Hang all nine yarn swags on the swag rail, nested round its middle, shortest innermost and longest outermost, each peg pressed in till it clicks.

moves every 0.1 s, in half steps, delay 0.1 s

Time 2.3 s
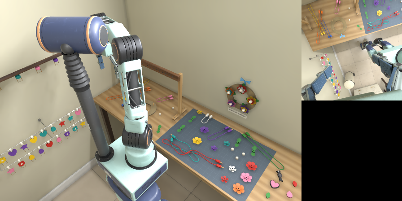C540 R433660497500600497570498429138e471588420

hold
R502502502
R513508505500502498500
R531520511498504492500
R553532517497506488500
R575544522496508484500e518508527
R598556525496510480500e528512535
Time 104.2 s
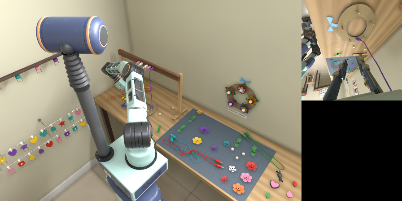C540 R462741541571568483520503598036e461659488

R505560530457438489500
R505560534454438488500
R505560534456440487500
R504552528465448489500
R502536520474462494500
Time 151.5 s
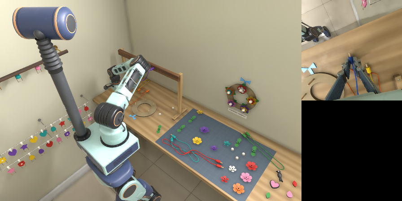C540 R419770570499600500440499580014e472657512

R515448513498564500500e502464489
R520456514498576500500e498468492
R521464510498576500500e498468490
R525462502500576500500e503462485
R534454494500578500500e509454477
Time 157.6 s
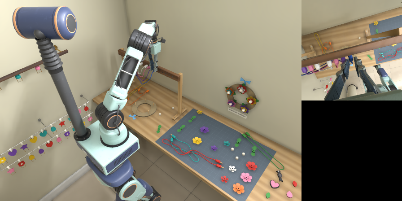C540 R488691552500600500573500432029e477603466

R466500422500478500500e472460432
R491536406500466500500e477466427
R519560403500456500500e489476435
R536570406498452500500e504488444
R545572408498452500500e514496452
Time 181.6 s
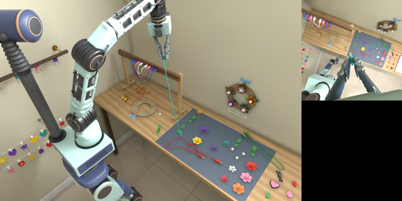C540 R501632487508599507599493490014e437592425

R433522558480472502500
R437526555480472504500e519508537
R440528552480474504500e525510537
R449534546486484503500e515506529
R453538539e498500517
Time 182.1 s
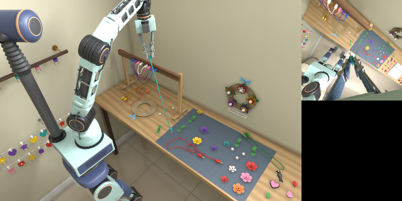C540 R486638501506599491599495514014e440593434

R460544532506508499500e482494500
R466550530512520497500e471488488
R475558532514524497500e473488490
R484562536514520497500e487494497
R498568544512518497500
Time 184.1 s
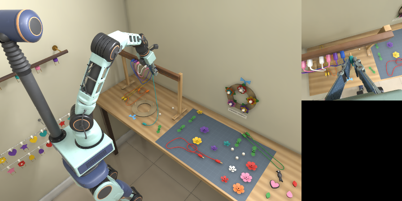C540 R490695545526593527573500431014e446598448

R500500500500502500500
hold
hold
hold
hold
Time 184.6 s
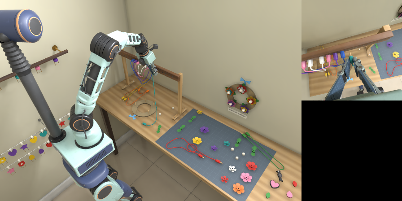C540 R490694545526593527572500431014e446598448

hold
hold
hold
R505500505
R508500510
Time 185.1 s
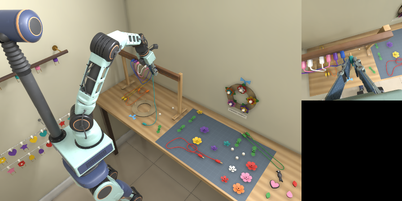C540 R490694545526593527572500431014e446598448

R511500512
R511498512
R508498510
R508500508
R507500505
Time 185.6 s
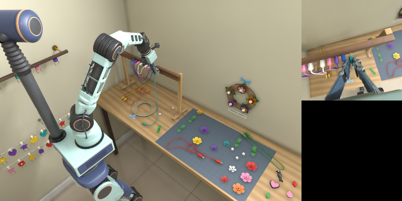C540 R492694548526593527572500431014e449600450

hold
hold
hold
hold
R511502512
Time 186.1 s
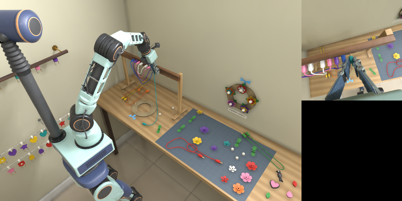C540 R492694548525593527572500431014e449600450

R518502518
R521502522
R522500524
R522500524
hold
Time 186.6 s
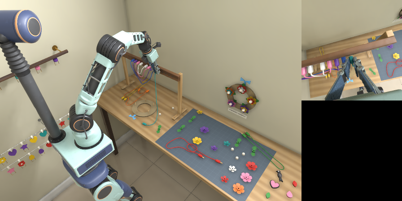C540 R494694550524594525572499431015e452603453

hold
hold
hold
hold
hold
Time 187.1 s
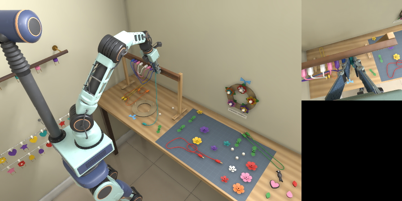C540 R495695550525594525572500431014e452603453

R505500505
R500502500505500497510
R498502498503500497503
R497498497
R495482495
R487470489500498500504
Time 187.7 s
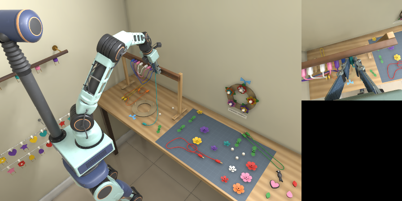C540 R495694550526593527572500431017e450601451

R468466468500496500500e470474466
R450474450500488500500e454464449
R445516437498468500500e466474442
R449566438497448503500e504496444
R461600445495432503500e550522448
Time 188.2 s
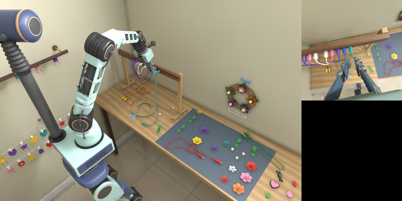C540 R484692538521593530583499444021e443595439

R469612452495424503500e586546454
R471616455494422501500e603564458
R474614457494424501500
R472614457494424499500
R473614455494424499500
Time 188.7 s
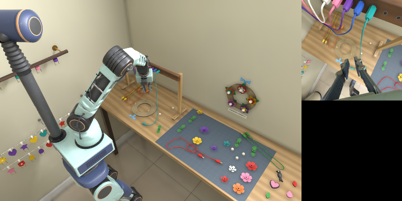C540 R475722526497595532599500510021e467612429

R471614455493424497500
R474614457495424497500
R476614456495428497500e561594507
R481608461495434497500e550588513
R488592474497448497500e535572521
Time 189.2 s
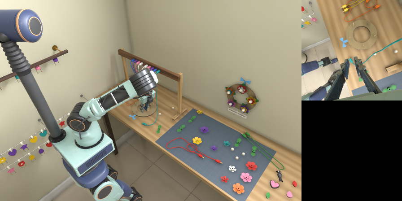C540 R468753514480596519570500572021e485636429

R497574486497466497500e523554521
R505552497499484496500e515536519
R509536504
R507518505
hold
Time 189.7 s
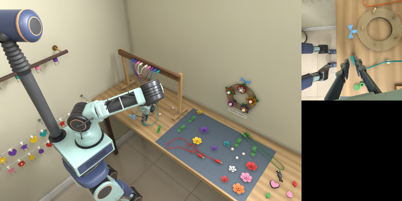C540 R468768512478597514552500585021e489646433

hold
hold
R500500500
hold
R500502500500502500500
R500508500500506500500
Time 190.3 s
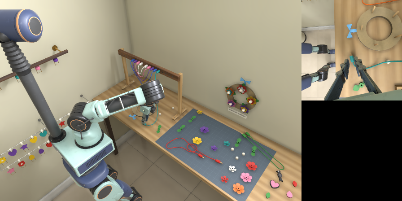C540 R468769512478597514552500585021e489646434

R500516500500508500500
R500520502500508500500
R500518502
R500518500500500500500
R500520500
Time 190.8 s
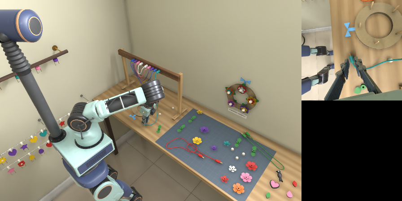C540 R468773512479597515557500582021e490648436

R500522500
R500520500
hold
R500510500500500500490
R500510500500500500490
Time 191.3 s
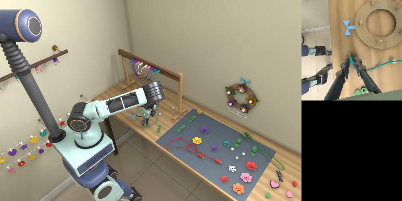C540 R468776512479597514556500583021e491650437

R500510500500500500490
R502510500500500500482
R502510502
hold
hold
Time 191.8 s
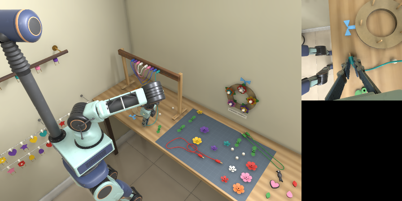C540 R468776512478597514556501583014e491650437

hold
R502492502
R505474503
R509452504500506500500e492474481
R523442503500514500500e489470472
R559448505500538500500e489468470
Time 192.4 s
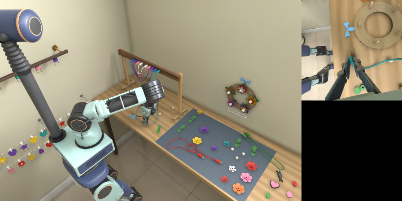C540 R470770512480597515559500581014e489645433

R588456509500562502500
R580438519502572502500
R552414529502568500500
R515394540500558498500
R491386543500548500500e443412521
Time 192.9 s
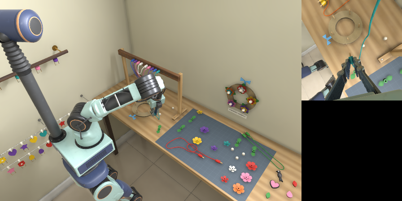C540 R486754516489596524591500542014e484633430

R477384544500540500500e442420515
R472386541500534502500
R468386542500534502500
R467388542500534502500
R465390547500534500500
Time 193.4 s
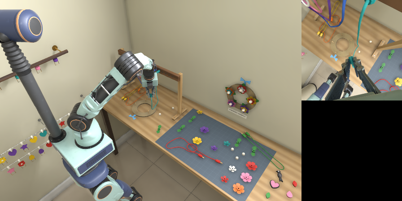C540 R480720529500596526600500501014e463607436

R461392554500534500500e437454529
R452404562500536502500
R444418570500536502500
R434438580500534500500
R424454591500534500500
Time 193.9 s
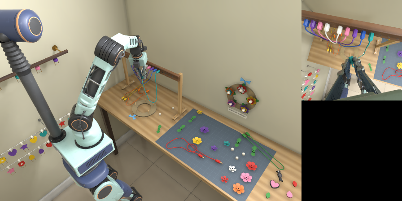C540 R468694545508597525595500468014e447598448

R419474596500532500500e478512585
R418486599500530502500e485524589
R420496598502528502500e480530595
R420498600502528500500e473536600
R432504591502524500500e472542594
